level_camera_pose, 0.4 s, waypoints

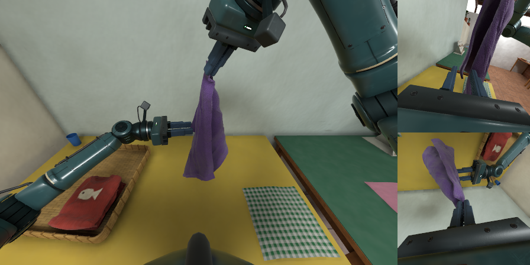R 29 64 338, -42 81 41, -87 -22 -44, 4. L -35 265 392, 98 3 18, 18 -1 -98, 31. Base. Head 0 36. Camera 609, 0 59 81, 100 0 0
R507516335458581541413478456004 L491566348598503518518499402031 B500500500 E500500

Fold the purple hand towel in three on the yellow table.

R507516335458581541413477456000 L497566349598503517518499402031
